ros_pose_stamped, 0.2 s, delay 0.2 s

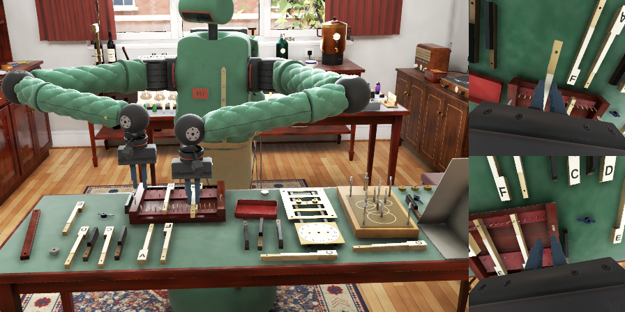R 696 -147 907, 0 0 -100, 22 -97 0, 17. L 777 33 898, 1 0 -100, 14 -99 0, 11. Base. Camera 2026 288 1490, -93 -10 -34, -10 99 -1
right_pose: {position: {x: 0.6965, y: -0.1469, z: 0.9068}, orientation: {x: -0.994, y: -0.112, z: 0.001, w: 0.001}}
right_gripper: {position: 0.0170}
left_pose: {position: {x: 0.7767, y: 0.0331, z: 0.8985}, orientation: {x: -0.997, y: -0.072, z: -0.004, w: 0.000}}
left_gripper: {position: 0.0110}
base: {forward: 0.0000, left: 0.0000, turn_left: 0.000}

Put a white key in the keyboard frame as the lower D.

right_pose: {position: {x: 0.6974, y: -0.1479, z: 0.9068}, orientation: {x: -0.994, y: -0.113, z: 0.000, w: 0.001}}
left_pose: {position: {x: 0.6725, y: 0.0421, z: 0.8954}, orientation: {x: -0.997, y: -0.072, z: 0.001, w: 0.001}}
left_gripper: {position: 0.0000}
